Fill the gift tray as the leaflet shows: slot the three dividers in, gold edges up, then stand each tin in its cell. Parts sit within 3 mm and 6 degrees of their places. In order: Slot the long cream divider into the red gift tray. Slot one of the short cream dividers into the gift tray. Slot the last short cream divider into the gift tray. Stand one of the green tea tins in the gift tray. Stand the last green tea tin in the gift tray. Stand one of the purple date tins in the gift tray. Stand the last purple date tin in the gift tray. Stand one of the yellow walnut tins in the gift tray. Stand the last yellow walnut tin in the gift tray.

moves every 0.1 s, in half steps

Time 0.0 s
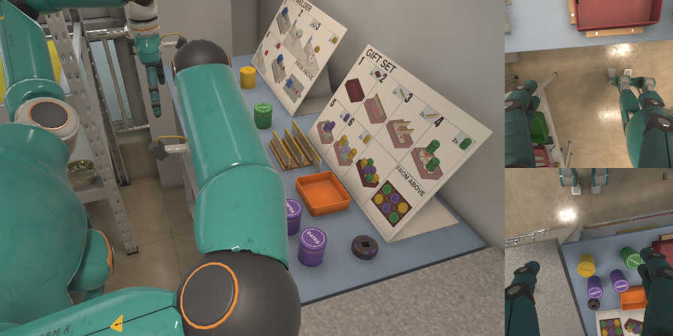C541 R486616357499600500479500598126t500425646i512574647m488574647e500569285 L443615446500600500521500402126t500575645i512426647m488426647e371569460

hold
B500502500
B501506499
B503512498
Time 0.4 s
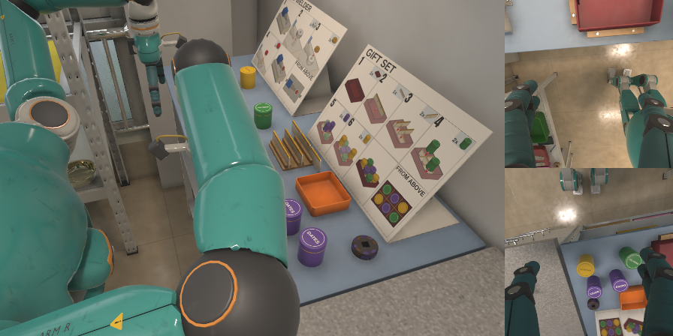C541 R486615358499600500479500598126t500425646i512574647m488574647e500569286 L443615447500600501521501402126t500575645i512426647m488426647e371569461

B505519497
B506525496
B507529495
B507532494
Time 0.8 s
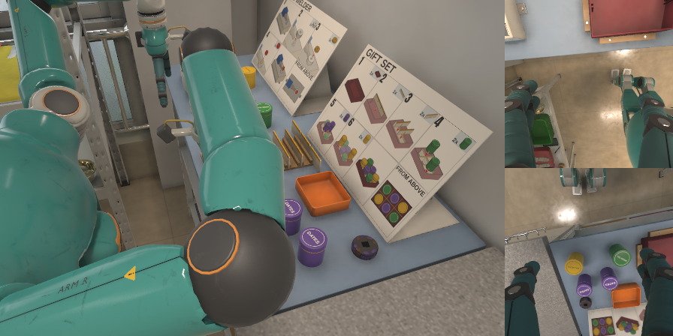C541 R486616369499600500481500598126t500425646i512574647m488574647e500569295 L445615458500600500519500402126t500575645i512426647m488426647e373569471

B508533494
B508534494
B508534494
B508534494
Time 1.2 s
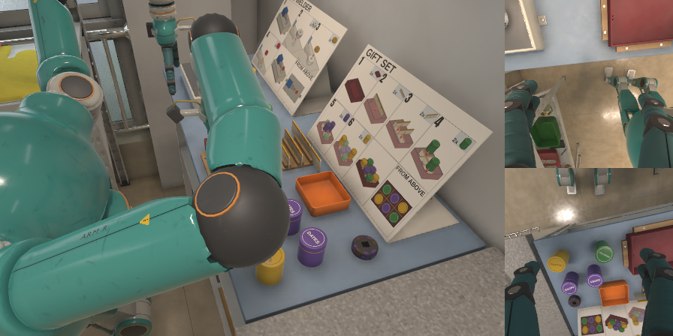C541 R488616382499600500483500598126t500425646i512574647m488574647e499569308 L448615472500600500517500402126t500575645i512426647m488426647e376569487

B507531494
B506528495
B505523496
B504518497
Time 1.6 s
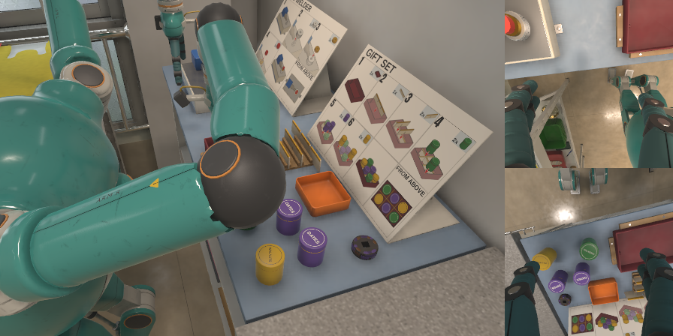C541 R488616393499600500484500599126t500425646i512574647m488574647e499569319 L450615484500600500516500401126t500575645i512426647m488426647e379569500

B503512498
hold
hold
hold
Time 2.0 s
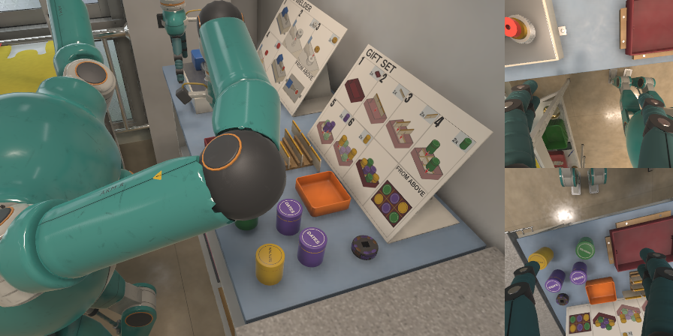C541 R489616395499600500484500599126t500425646i512574647m488574647e499569322 L450615485500600500516500401126t500575645i512426647m488426647e379569503

hold
hold
R499500492 L508500500t500498500i500502500m500502500
R497500474 L517500495t500490500i500510500m500510500
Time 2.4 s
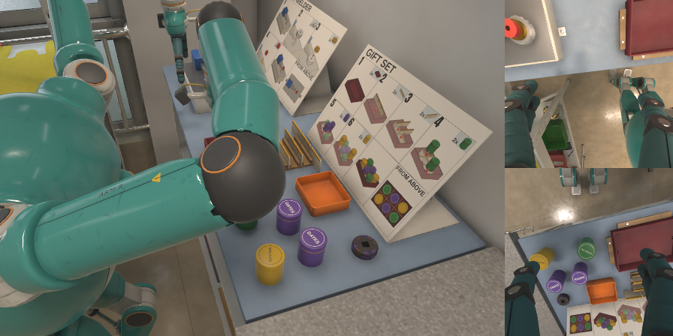C541 R488615393499600500484500599126t500425646i512574647m488574647e499569321 L451615485500600500516500401126t500574646i512427647m488427647e380569503

R497500450 L532500488500504500500t500488500i500512500m500512500
R495500430 L548500485500510500500t500489500i500511500m500511500
R494500412 L562500482502520500500t500492500i500511500m500511500
R491500396e479504396 L570502481502528500500t500494500i500511500m500511500
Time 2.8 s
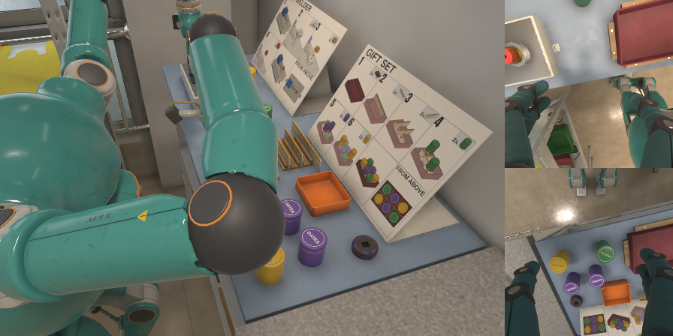C541 R487615380500600500484500599126t500425646i512574647m488574647e498570307 L461615483500600501508501400104t500561646i512440647m488440647e394573510

R490500390 L570502481502530500500t500494500i500511500m500511500
R489500388 L570500481504532499500t500494500i500511500m500511500
R489500388 L569500479504534499500t500493500i500511500m500511500
R489500388 L569500479504534499500t500493500i500511500m500511500e601540495
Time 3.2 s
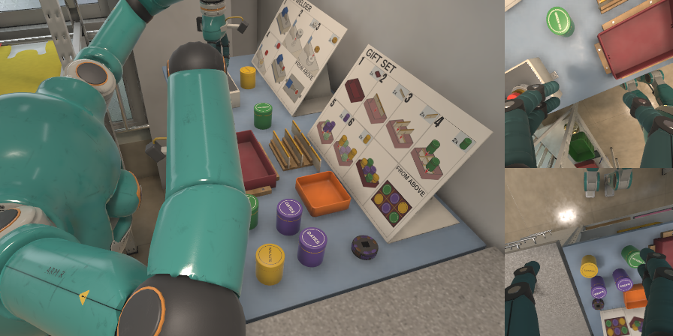C541 R485615352500600500484500599126t500425646i512574647m488574647e490573283 L478615478501600503480503402081t500553646i512455647m488455647e420587515

R489500386 L569502479504532499500t500492500i500511500m500511500e585514484
R489500388 L567502479504532499500t500491500i500512500m500512500e570502481
R490500392 L567504479504534499500t500491500i500512500m500512500e559494479
R491502400 L570506481504534497500t500491500i500512500m500512500e553492478
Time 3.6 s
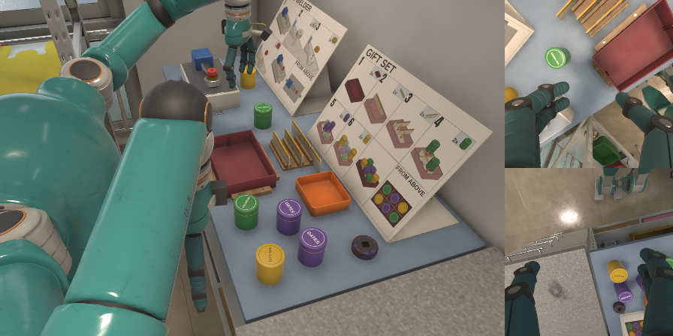C541 R483615331500600500484500599126t500425646i512574647m488574647e471577260 L491616474501600505459505409061t500544646i512467647m488467647e436589511

R492500416 L570508481502532498500t500491500i500506500m500506500e550486474
R494498434 L568508481502532498500t500489500i500506500m500506500e542484476
R496500456 L568512481504534497500t500488500e542486474
R499502474 L568514481504534497500t500497499i500502499m500502499e542486472
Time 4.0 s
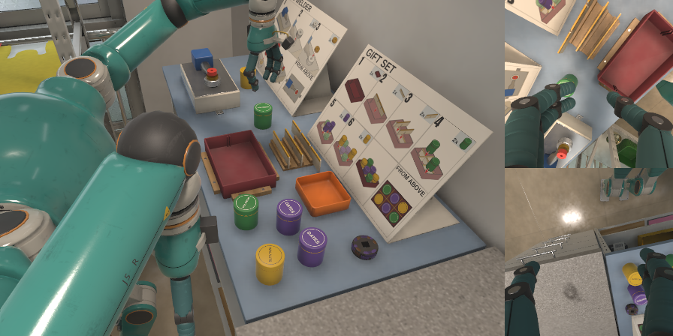C541 R481616316499600500484500599126t500425646i512574647m488574647e454579250 L508618470504600506436507424039t500531646i512475647m488475647e447586505

R500502488 L568518481502532498500t500493498i500507498m500507498e544496472
L566520482501532496500t500495500i500501500m500501500e542506474
L564526482501532496500t500494499i500503500m500503500
L562530482501534496500t500489497i500507498m500507498
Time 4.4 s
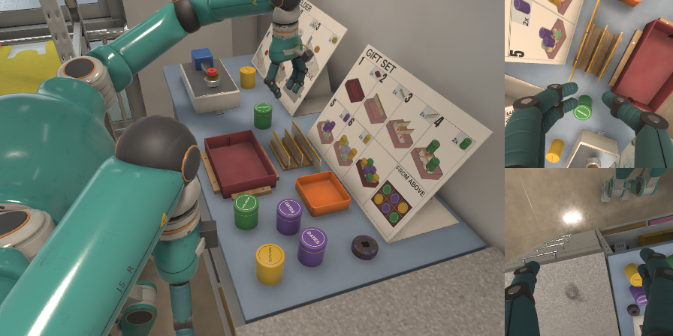C541 R481616315499600499484501599126t500425646i512574647m488574647e453579250 L522623466507600505419509442030t500525645i512478646m488478646e456586499

L558540483502534498500t500499500i500501500m500501500
L552546486502532498500i500497501m500497501
L544552488501530496500
L535558489501526496500
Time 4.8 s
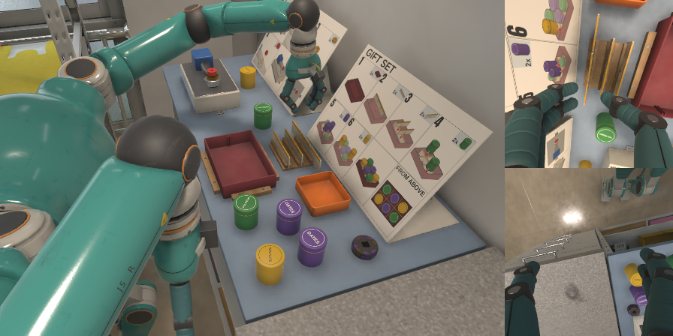C541 R481616315499600499484501599126t500425646i512574647m488574647e453579250 L533633463510599504408511463030t500524645i512477647m488477647e464591494

L521552494502518498500
L512544498500510498500
L506532499500506498500
L500522500
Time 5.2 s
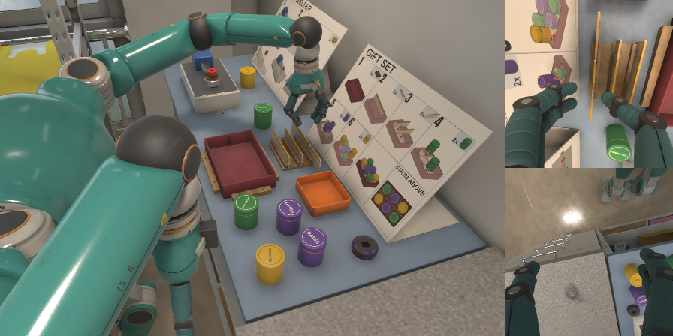C541 R481616315499600499484501599126t500425646i512574647m488574647e453579250 L536642462511599504405512470031t500525645i512477647m488477647e465596494

L500510500
hold
hold
hold
L496508499t500496501i500506500m500506500
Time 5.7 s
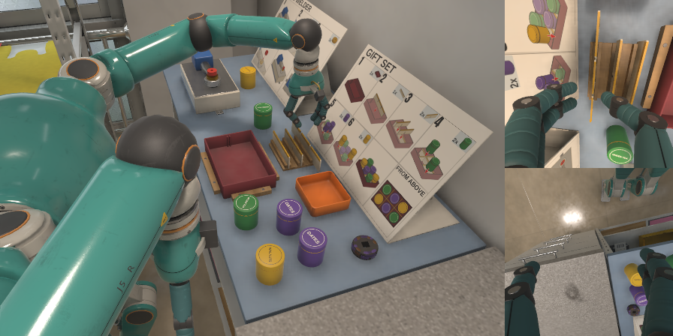C541 R481616315499600499484501599126t500425646i512574647m488574647e453579250 L536643463511599504405512470031t500525645i512477647m488477647e465597494

L493518497
L495528497t500495500
L497534496t500494500i500506500m500506500
L498536498t500494500i500506500m500506500
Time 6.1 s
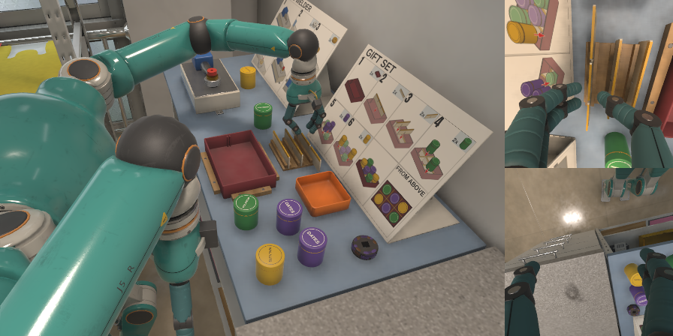C541 R481616315499600499484501599126t500425646i512574647m488574647e453579250 L535648462511599504405512470020t500519646i512483647m488483647e464599495

L500534500t500494500i500506500m500506500
L500530500t500494500i500506500m500506500
L500526500t500494500i500506500m500506500
L500518500t500494500i500506500m500506500
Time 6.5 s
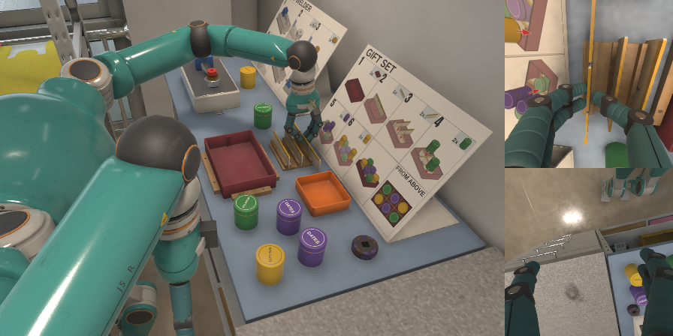C541 R481616315499600499484501599126t500425646i512574647m488574647e453579250 L535655462511599504405512470004t500511646i512491647m488491647e464602496

L500514500t500494500i500506500m500506500
Lt500498499i500502499m500502499
Lt500491495i500507496m500507496
Lt500484491i500513493m500513493
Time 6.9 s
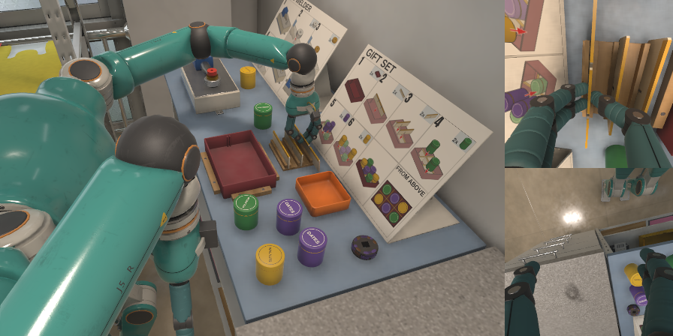C541 R481616315499600499484501599126t500425646i512574647m488574647e453579250 L535657462511599504405512470000t500509645i512493647m488493647e464603496

Lt500479488i500517491m500517491
L500498498
L500488498
L500474498
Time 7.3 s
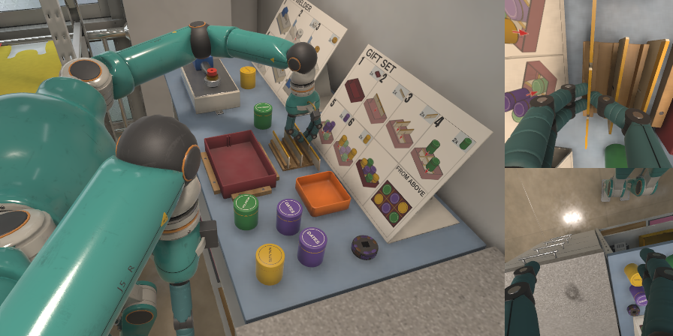C541 R481616315499600499484501599126t500425646i512574647m488574647e453579250 L535655462511599504405512470000t500508645i512493646m488493646e464602496

L498454500
L493438497
L477438488498500498500
L457450476
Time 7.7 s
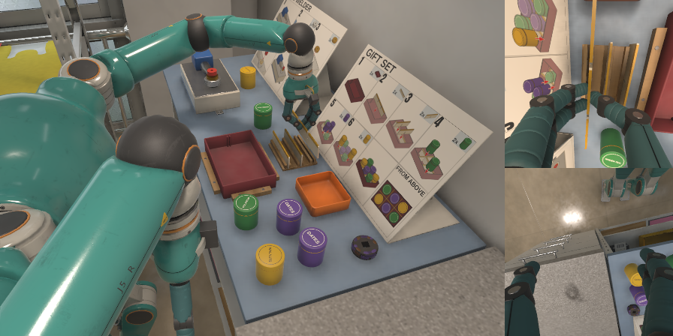C541 R481616315499600499484501599126t500425646i512574647m488574647e453579250 L533644460512599503405512470000t500508645i512493646m488493646e463598496

L434466462e477474517
L415482449
L406494444498498500500
L404502443
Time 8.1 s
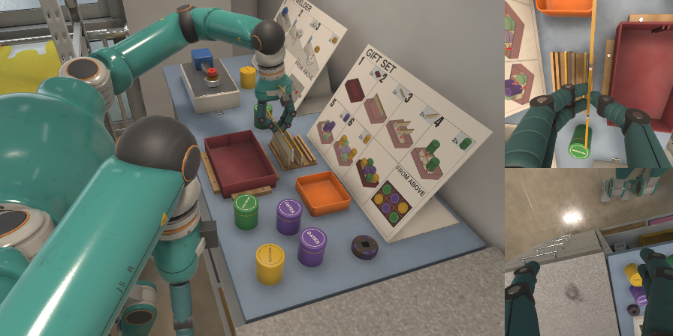C541 R481616315499600499484500599126t500425646i512574647m488574647e453579250 L513640448513599503406513469000t500508645i512493646m488493646e457594500

L406508444498498500500
L413512449498498500500
L426516455
L445518466e498498502
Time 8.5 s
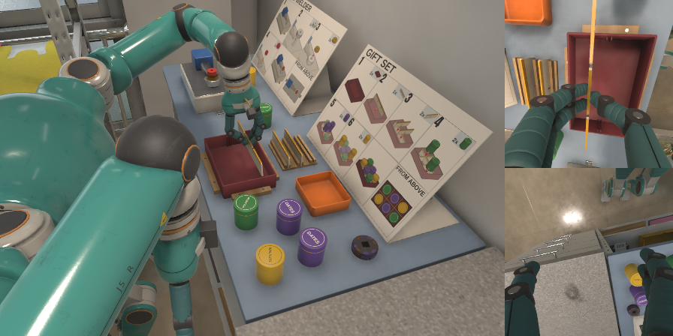C541 R481616315499600499484501599126t500425646i512574647m488574647e453579250 L495642438513599502406513468000t500508645i512493646m488493646e455593502

L465518478
L482516489498500502500
hold
L500504500498500500500
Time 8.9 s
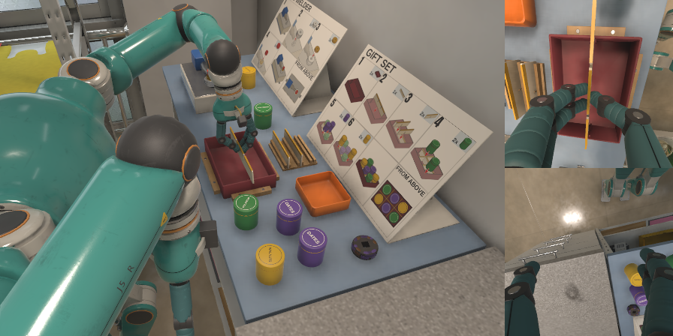C541 R481616315499600499484501599126t500425646i512574647m488574647e453579250 L492645436512599501406512468000t500508645i512493646m488493646e455594502

hold
hold
L497502515499500504500
L496504531498502509500
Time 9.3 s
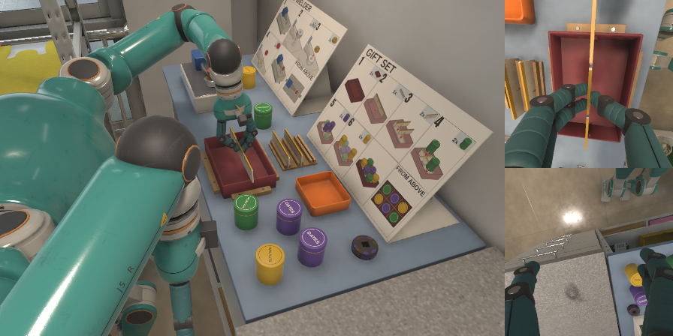C541 R481616315499600499484500599126t500425646i512574647m488574647e453579250 L491646438510599500406510468000t500508645i512493646m488493646e453594503

L492506536
L492508532498502502500
L492510522
L498510511
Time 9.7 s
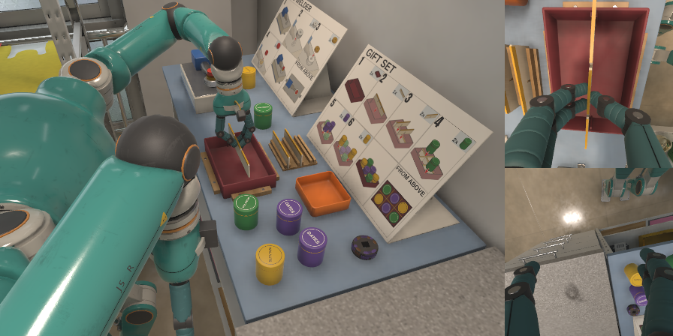C541 R481616315499600499484501599126t500425646i512574647m488574647e453579250 L490647444508600499405508469000t500508645i512493646m488493646e447594507

L499508504
L500506502498498500500
L498504500498496498500
L498502498500496498500
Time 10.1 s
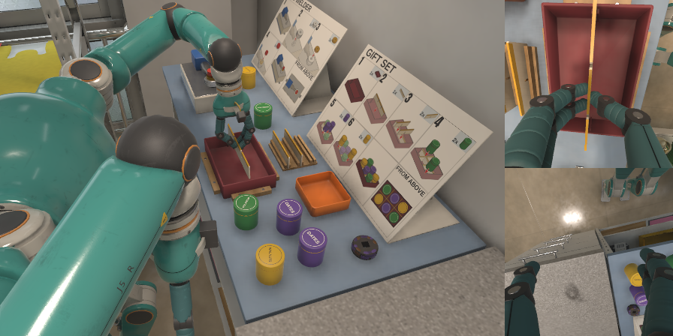C541 R481616315499600499484501599126t500425646i512574647m488574647e453579250 L489649444509600498406508467000t500508645i512493646m488493646e446594508

L498500498500496500500
L498502498500494500500
L498502500500496500500
L498504500502500502500
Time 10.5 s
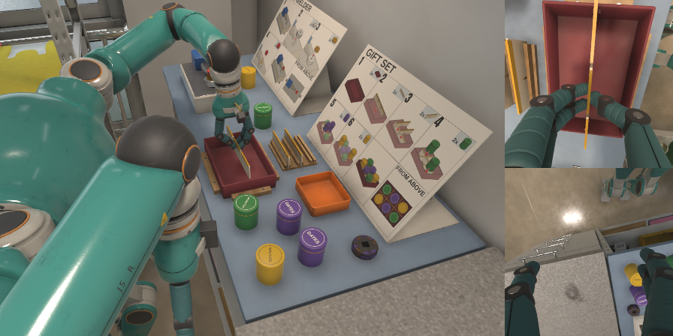C541 R481616315499600499484501599126t500425646i512574647m488574647e453579250 L489649444509600499407508465000t500508645i512494646m488493646e446595508

L500504502502504502500
L502504502502506502500
L500504502502504502500
L500504500504502501500
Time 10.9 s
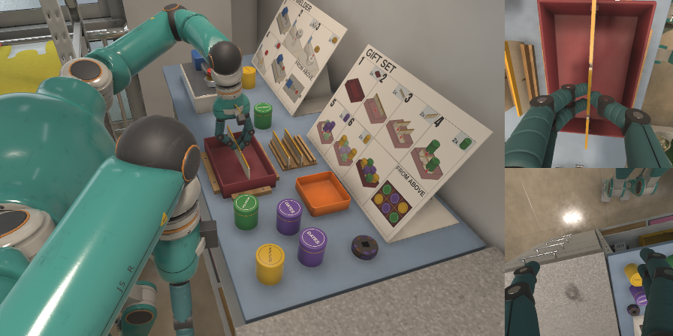C541 R481616315499600499484501599126t500425646i512574647m488574647e453579250 L489650444508600501406508468000t500508645i512493646m488493646e447595507

L502502502502498500500
L504500501500496500500
L504500501500496500500
L504502501502496500500
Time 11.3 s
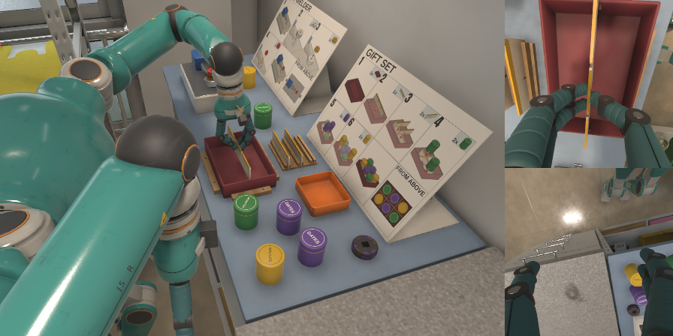C541 R481616315499600499484501599126t500425646i512574647m488574647e453579250 L490650444508600502406508466000t500508645i512494646m488493646e448595507

L502502500
hold
L500504498502502502500
L499506496504504501500
